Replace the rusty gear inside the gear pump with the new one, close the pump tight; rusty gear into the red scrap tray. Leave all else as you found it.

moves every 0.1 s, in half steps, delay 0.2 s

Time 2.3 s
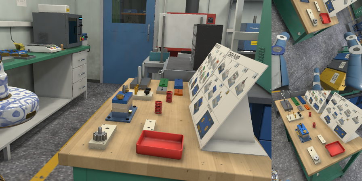C514 R401528398576562520543475413142t500418647i571541647m429541647e348470465

hold
B503500500
B511502500
B521503500
B531504500
B538505501
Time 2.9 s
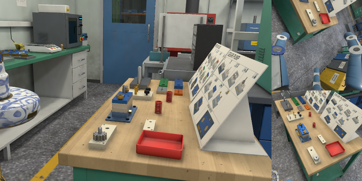C514 R403528397576562520543475413142t500418647i571541647m429541647e350470464

B541506501
B542506500
B540506500
B534505500
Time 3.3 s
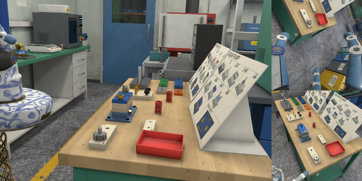C514 R420528395576562520543475413142t500418647i571541647m429541647e365470462

B526504501
B515502500
hold
hold
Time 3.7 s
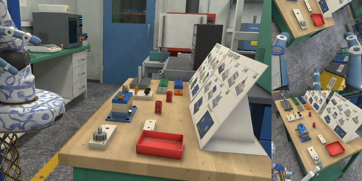C514 R433528393575562520543475413142t500418647i571541647m429541647e379470460

hold
hold
hold
hold
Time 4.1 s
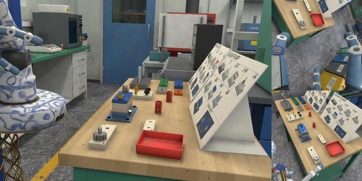C514 R433528393576562520543475413142t500418647i571541647m429541647e380470459

R517500533491502502500t500503500i498499500m502499500
R536502566482502506500t500504501i495497502m505497502
R548500593478502507500t500502500i499499500m501499500
R550500596478502507500t500505499i495497499m505497499
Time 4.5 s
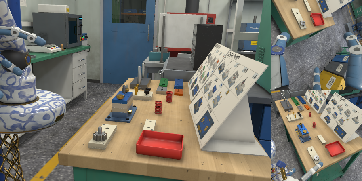C514 R435528396575563517543472414142t500420647i569540647m431540647e381468462

R549500600478502507500t500508499i494497499m506497499
R547498601480502508500t500503501i496498501m504498501
R548498601482500506500t500499500i500500499m500500499
R548498601484500507500t500503500i496498500m504498500
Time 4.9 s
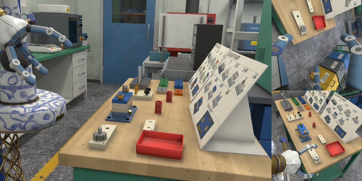C514 R445528416573569505543460419129t500427646i563536647m437536647e384458485

R547498601486498507500t500510499i491495499m509495499
R545500599488498509500t500511500i490494500m510494500
R545502597488498509500t500509500i490494500m510494500
R546504593490498510500t500506500i491495500m509495500e492510578
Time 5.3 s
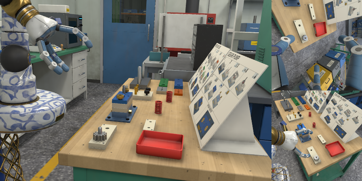C514 R455528437570572496544453424116t500433647i557533647m443533647e383456508

R544506592491496510500t500505500i496498500m504498500e494512569
R543510588493496513500t500506500i495497500m505497500e495512556
R541512581494494515500t500507500i496498500m504498500e497512540
R542516577496494518500t500508500i494496500m506496500
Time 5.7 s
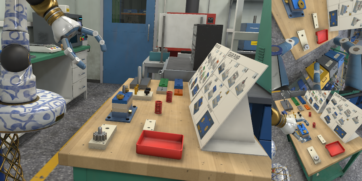C514 R465529457564576492549451428097t500442647i548528647m452528647e381457525

R541520571497494522500t500508500i491495500m509495500
R540524565499494524500t500508500i494497500m506497500
R540530557500494527500t500510500i492495500m508495500
R540534550502494529500t500512500e540492468
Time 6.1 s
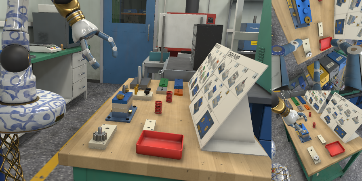C514 R473533473553584491558456432078t500452647i540523647m460523647e381459532

R534536539502494527500t500507500i498499500m502499500
R527532527502496525500t500504499i494496499m506497499
R522530521503496523500t500502500i498499500m502499500e539492437
R521526517503496521500t500505500i496498500m504497500e549502466
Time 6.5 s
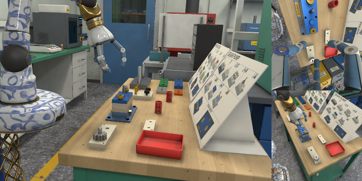C514 R480541483536593493568469434062t500463647i535520647m465520647e389458526

R520526513503496521500i496498500m504498500
R518530510505496522500m504498500
R519536508507496524500t500503499i496498499m504498499
R522544503507496530500t500501500i499500500m501500500
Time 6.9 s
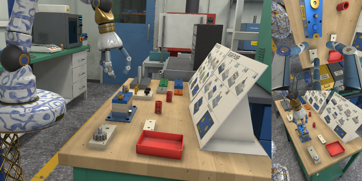C514 R484547486520598495574482435052t500468647i530517647m470517647e399458520

R518544500505496530500t500499500i499499500m501499500
R512528501504498517500
R502508500t500499500
hold
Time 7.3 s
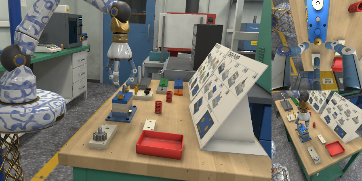C514 R487556487500600499577499437048t500468646i528516646m472516646e419467527

hold
R503520503
R505542505
R503552505
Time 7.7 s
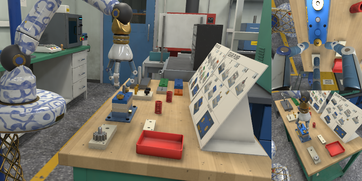C514 R487556487500600500577500437048t500468646i528516646m472516646e421469527

R504546501
R520530494
R534514487
R521504480
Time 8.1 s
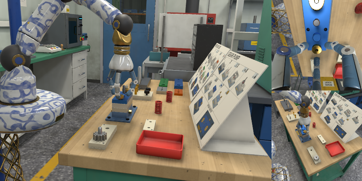C514 R488566488500600500577500437048t500468646i528516646m472516646e426472529

R498500473e504498482
R495498466t500504499
R502498464t500507499
R509500469t500510498
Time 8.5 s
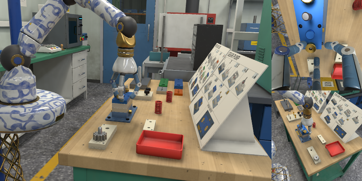C514 R491567484500600500577500437052t500462647i528516646m472516646e430474528

R505500479t500513498
R466500494t500514497
R427498512t500510498
R439496533t500501500
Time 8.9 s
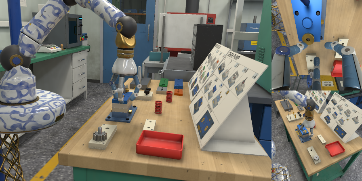C514 R491567478500600500578500437048t500468647i528516646m472516646e432475525

R481498545t500496501
R500500553t500495501e480492516
R502498554t500496501
R534500528i506486501
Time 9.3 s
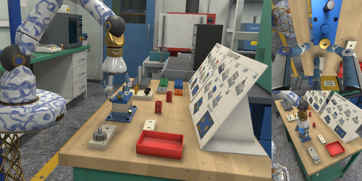C514 R483567484501600500577499436047t500471646i521526646m472516646e423470527

R571502494i500485499
R560502463i499496500
R519500451i499500500
R498496446i499502500
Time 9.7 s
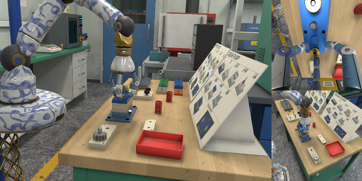C514 R492567488500600500577500437048t500468647i529514647m472516646e427473530

R498500446t500508498
R467500474t500512498e479480485
R428498510t500512497e441458499
R438496537t500503499
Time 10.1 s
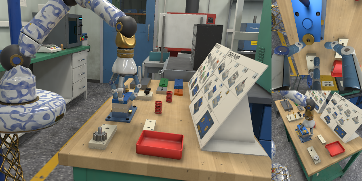C514 R491567478500600500577500437050t500464647i528516647m472516646e432475525

R479498548t500499500
R500500553t500497501
R502500554
R534500528i506485500
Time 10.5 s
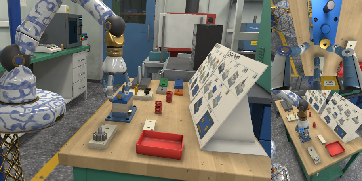C514 R483567484501600500577499436048t500470646i522526646m472516646e423469527

R574500492i499486499
R562502463i499496499
R518500451i499500500e527512471
R498498444i499502500e515502469
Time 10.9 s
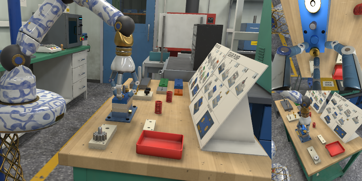C514 R492567488500600500577500437048t500468646i529514646m472516646e427473530

R498500444t500507498
R467500474t500512498
R428498510t500512498
R440496537t500503500
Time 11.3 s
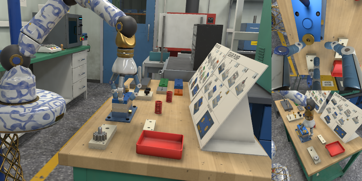C514 R491567478500600500577500437050t500464647i528516646m472516646e432475525

R479498548t500499500
R500502553t500497500
R502500554i505492501e484496515
R534500528i506485501e523516507
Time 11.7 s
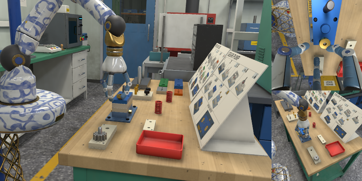C514 R483566484501600500577499436048t500470646i522526646m472516646e423469527

R572500492i500485499e561538495
R560502463i499497499
R519500453i499501500
R498496446t500502500
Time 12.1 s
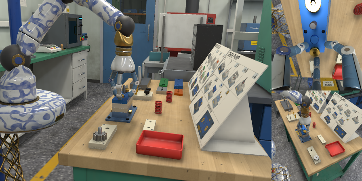C514 R492567488500600500577500437048t500468646i529514647m472516646e427473529

R498500446t500508499
R467500472t500512498
R428500510t500512498
R438496537t500503500
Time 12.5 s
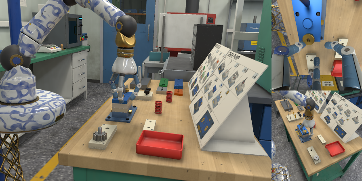C514 R491566478500600500577500437050t500464647i528516647m472516646e432475525

R481498549t500498501e468484515
R500500553e480492516
R500498553t500498500i503494500e484496517
R534500528i503488500e524518512
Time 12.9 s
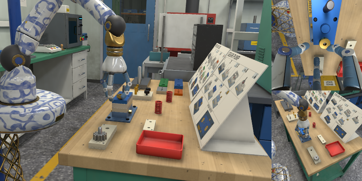C514 R483566484501600500577499436048t500469647i523526646m472516646e423469527

R574502492i497488498e564540498
R562502463i500495499
R519500451i500498500
R498496446
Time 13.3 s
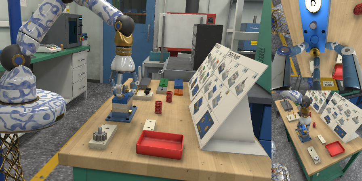C514 R492566488500600500577500437047t500468647i527516646m472516646e427473529

R498500446t500508498i500501500
R465500473t500512498i500501500
R428500510t500512497
R438496537t500503499
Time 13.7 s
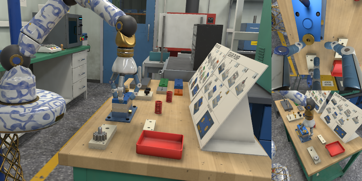C514 R491566478500600500577500437050t500464647i528516646m472516646e432475525

R481498547t500499500e468484515
R500502553t500497501e480492516
R502500554i504494501e486496517
R536498529i505487501e524520512
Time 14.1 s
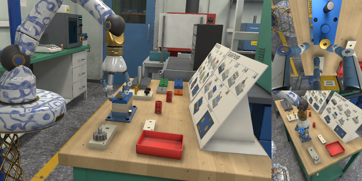C514 R483566484501600500577499436048t500470646i522526646m472516646e423469527

R574500492i499486499e562540498
R560502463i500494499
R517500453i500499499
R497498450i500501500
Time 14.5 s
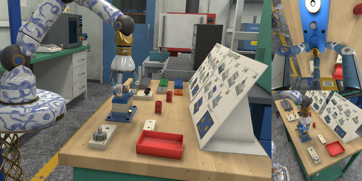C514 R492566488500600500577500437048t500468646i528516647m472516646e427473529

R505500452t500508499
R511500470t500511498
R509500490t500514497
Rt500511497
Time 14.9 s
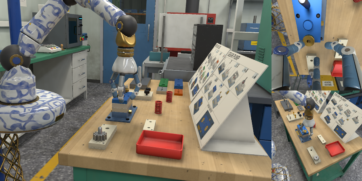C514 R492566479500600500578500437053t500460648i528516646m472516646e432475525

Rt500505499
R498500501t500502500
R466500506t500499501
R425498514t500497501
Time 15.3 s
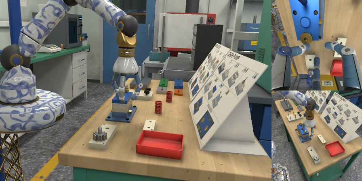C514 R493566478500600500578500437044t500473645i528516646m472516646e432475524

R432498527t500496501
R474498541t500496501
R499500551e480494516
R498500555i504492500e480494514
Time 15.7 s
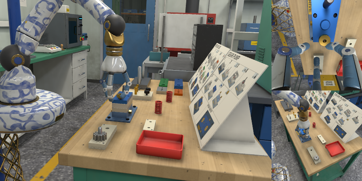C514 R482566482501600500577499437047t500470646i526521646m472516646e424470526

R527500533i505486500e516512510
R570500498i499484499e561538502
R567502468i498495500
R525502454i499500500
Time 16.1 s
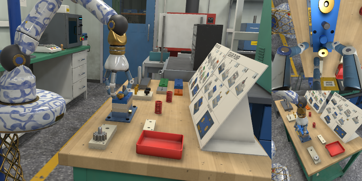C514 R486566490501600500577499436049t500468647i529516646m472516646e422469529

R500498447i499502500
R501498441
R475500466t500511498
R432500503t500514497i500501500
